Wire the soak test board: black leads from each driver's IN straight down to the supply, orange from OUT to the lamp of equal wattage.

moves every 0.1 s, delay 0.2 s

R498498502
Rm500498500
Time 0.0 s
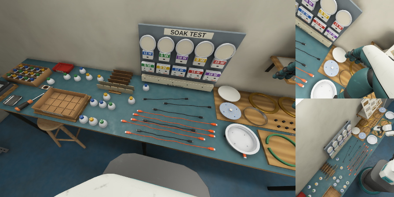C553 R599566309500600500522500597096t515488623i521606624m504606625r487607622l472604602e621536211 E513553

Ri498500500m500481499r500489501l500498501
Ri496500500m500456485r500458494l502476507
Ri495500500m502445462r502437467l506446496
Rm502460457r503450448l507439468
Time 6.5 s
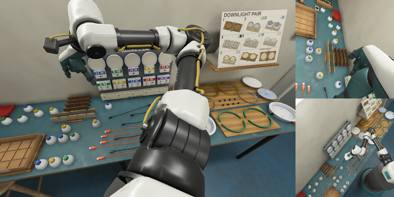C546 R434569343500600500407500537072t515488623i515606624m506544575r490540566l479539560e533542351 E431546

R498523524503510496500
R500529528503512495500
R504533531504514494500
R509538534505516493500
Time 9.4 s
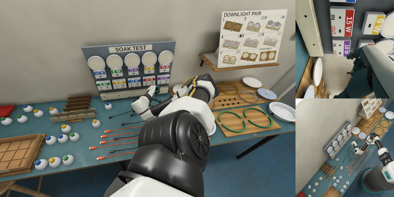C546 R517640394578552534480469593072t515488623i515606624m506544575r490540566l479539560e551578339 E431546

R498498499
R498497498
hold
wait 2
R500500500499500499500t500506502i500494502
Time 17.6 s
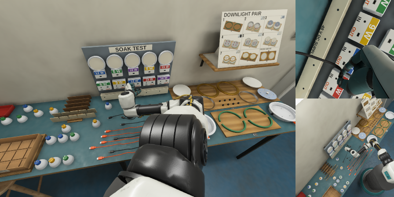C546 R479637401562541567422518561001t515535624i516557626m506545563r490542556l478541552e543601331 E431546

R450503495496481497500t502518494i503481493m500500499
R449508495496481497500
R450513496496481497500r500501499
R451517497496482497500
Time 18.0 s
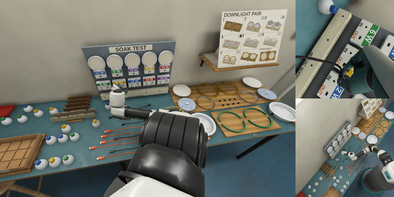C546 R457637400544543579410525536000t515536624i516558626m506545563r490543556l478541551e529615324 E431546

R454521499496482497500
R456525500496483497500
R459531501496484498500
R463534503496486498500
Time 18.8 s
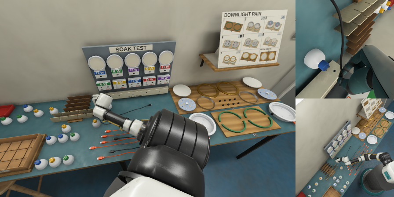C546 R419658401509550586406534490000t515536624i516558626m506545563r490543556l478541551e498624314 E431546

R499508504500499500500
Rt502512496i503486495l500501500
Rt501508498i501491497
hold
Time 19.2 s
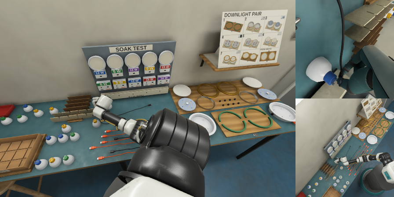C546 R415667404505551586407534485000t515536624i516558626m506545563r490543556l478541551e492623314 E431546

Rm500500501r500500501l501500501
Rt501509497
R501499500
R502499499
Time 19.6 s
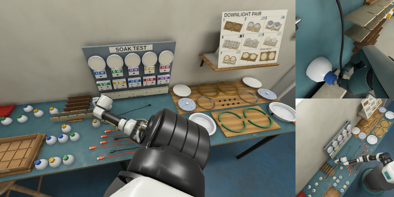C546 R415667404505551586407534485001t515535625i516558626m506545563r490543556l478542551e492623315 E431546

hold
hold
hold
hold
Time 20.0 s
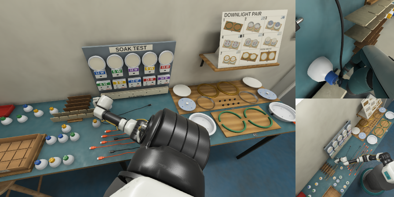C546 R415667404505551586407534485001t515536624i516558626m506545563r490543557l478542551e492623315 E431546

hold
hold
hold
hold
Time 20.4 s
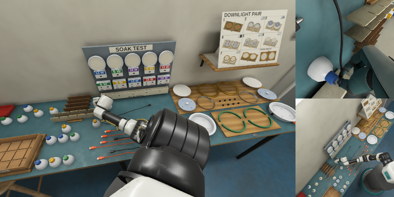C546 R415667404505551586407534485001t515536624i516558626m506545563r490543557l478542551e492623315 E431546

hold
hold
hold
hold
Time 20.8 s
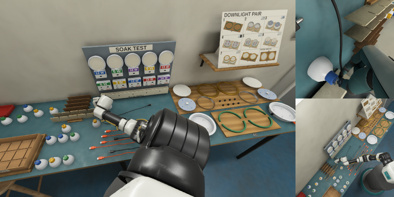C546 R415667404505551586407534485001t515536624i516558626m506545563r490543557l478542551e492623315 E431546

hold
hold
hold
hold
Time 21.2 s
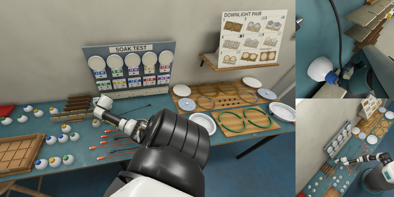C546 R415667404505551586407534485001t515536624i516558626m506545563r490543557l478542551e492623315 E431546

hold
hold
hold
hold
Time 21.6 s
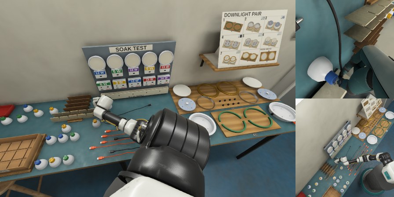C546 R415667404505551586407534485001t515536624i516558626m506545563r490543557l478542551e492623315 E431546

hold
hold
hold
hold
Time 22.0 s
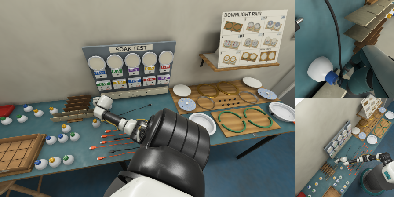C546 R415667404505551586407534485001t515536624i516558626m506545563r490543557l478542551e492623315 E431546

hold
hold
hold
hold
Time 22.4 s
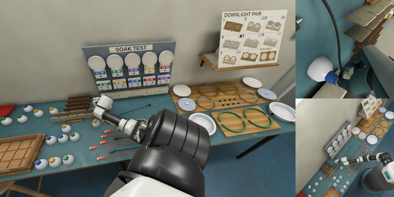C546 R415667404505551586407534485001t515536624i516558626m506545563r490543557l478542551e492623315 E431546

R500497502t501510497i502489496
R499496504499499500500
R499496505m500500499r499500499
R500497505499499500500l500500499
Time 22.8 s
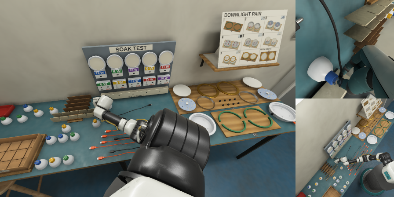C546 R415667405505551586407534485001t515536624i516558626m506545563r490543557l478542551e492623315 E431546

R500497505
R499497504
R499498504
R500498505
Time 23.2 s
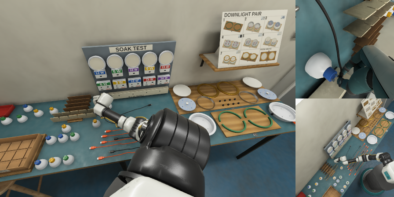C546 R415667407504552585408534483001t515536624i516558626m507545563r489543556l478542551e491621317 E431546

R500498505
R500497503t501512496i502488496
Rt500514495i502486495
Rt501516494i503484494
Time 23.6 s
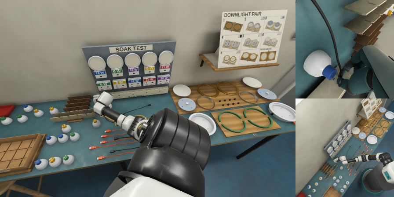C546 R415667409504553585408534483001t516536624i516558626m507545563r489543556l478542551e489620318 E431546

Rt501518494i503482493
Rt501519493i503480492
Rt501520492i502479491
Rt502524490i504474488
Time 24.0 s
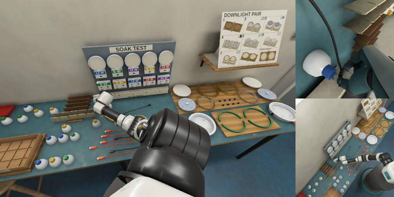C546 R414667409504553585408534483000t516536624i517558626m507545563r489543556l478542551e489620318 E431546

R501498504t503530486i504469484
R500498505t504530486i503468483
R500497507t505531485
R500497508
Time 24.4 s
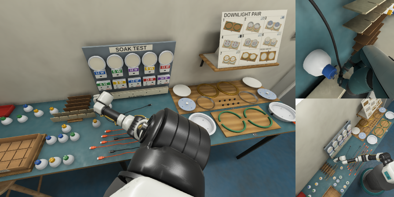C546 R415667410504553585408534483000t515537624i517557626m507545562r489543556l478542551e489620318 E431546

R500498508t504530486
Rt503530486i506467483
hold
hold
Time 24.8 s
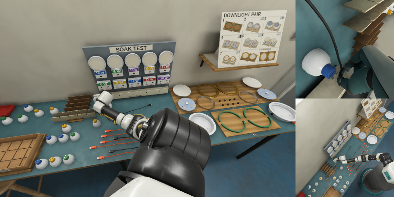C546 R414667411504553585407534483000t517538624i516558626m507545562r489543556l478542551e488619320 E431546

hold
hold
hold
hold
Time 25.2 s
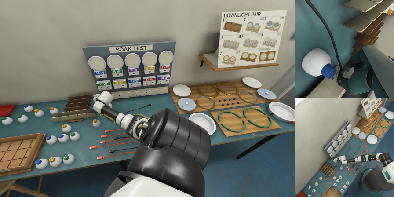C546 R414667411504553585407534483000t517538624i516558626m507545562r489543556l478542551e488619320 E431546

hold
hold
Rt501530486
hold
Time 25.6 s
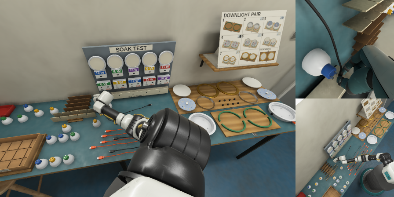C546 R414667411504553585407534483000t517538624i516558626m507545562r489543556l478542551e488619320 E431546

hold
R502497505
R502496505
R502496507
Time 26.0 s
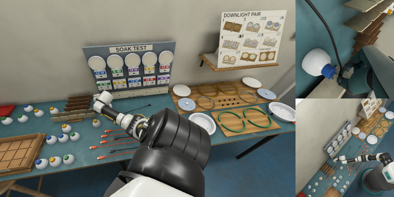C546 R414667411504553585407534483000t517538624i516558626m507545562r489543556l478542551e488619320 E431546

R502497510
R501497511
R501498509
hold
